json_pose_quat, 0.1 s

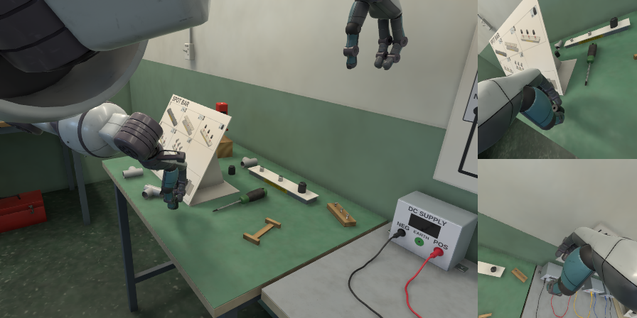R 650 -372 455, 0 0 -100, 82 -57 0, 66, tips 21 14 153, 29 101 155, 6 101 154. L 470 46 59, 3 1 -100, -95 -30 -3, 18, tips 22 -38 153, 29 -76 154, 6 -77 154. Base. Camera -121 -499 496, 81 46 -37, 51 -86 4
{"right": {"position": [0.650, -0.372, 0.455], "rotation": [0.001, -0.887, -0.462, 0.000], "gripper": 0.066, "thumb": [0.021, 0.014, 0.153], "index": [0.029, 0.101, 0.155], "middle": [0.006, 0.101, 0.154]}, "left": {"position": [0.470, 0.046, 0.059], "rotation": [0.013, -0.806, 0.592, -0.008], "gripper": 0.018, "thumb": [0.022, -0.038, 0.153], "index": [0.029, -0.076, 0.154], "middle": [0.006, -0.077, 0.154]}, "base": [0.000, 0.000, 0.000]}

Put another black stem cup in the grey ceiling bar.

{"right": {"position": [0.650, -0.373, 0.454]}, "left": {"position": [0.493, 0.024, 0.084], "rotation": [0.053, -0.822, 0.567, -0.017], "gripper": 0.003, "thumb": [0.023, -0.048, 0.150], "index": [0.029, -0.069, 0.152], "middle": [0.006, -0.075, 0.153]}}
